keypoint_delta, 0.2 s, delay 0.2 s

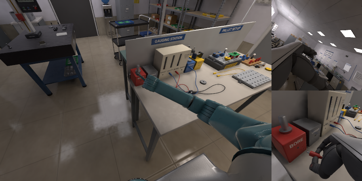R 70 481 533, -39 82 41, 76 4 65, 2, tips 18 34 106, 19 57 109, 7 45 63. L -417 -91 -162, -49 4 87, 82 37 44, 96, tips 15 12 123, 21 -106 124, 4 -106 125. Base. Head -22 45. Camera 543, 0 71 71, 100 0 0

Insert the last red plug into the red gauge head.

R475509497541506525540505511t501508497i501491495m500500500 L500500500
